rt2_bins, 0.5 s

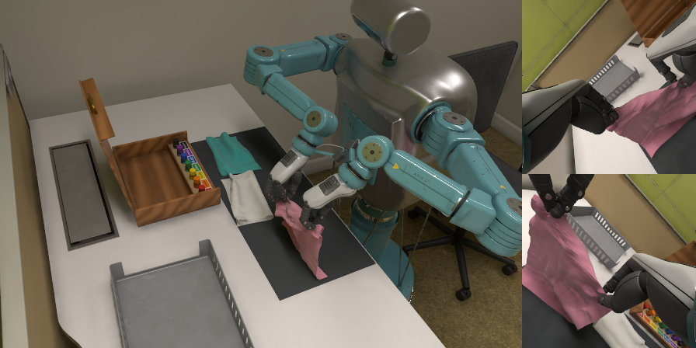R 465 115 153, -2 3 -100, 100 9 -2, 6, tips 15 32 124, 18 46 124, 4 62 124. L 465 261 210, -2 -3 -100, -100 7 2, 0, tips 12 -46 121, 21 -47 124, 4 -54 124. Base. Camera 914 838 955, -35 -67 -65, -91 42 5

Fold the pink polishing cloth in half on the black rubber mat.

0 146 128 113 130 115 127 255 128 128 128 128 128 128 128 128 128 149 128 111 126 114 129 255 128 128 128 128 128 128 128 128 128 128 128 128
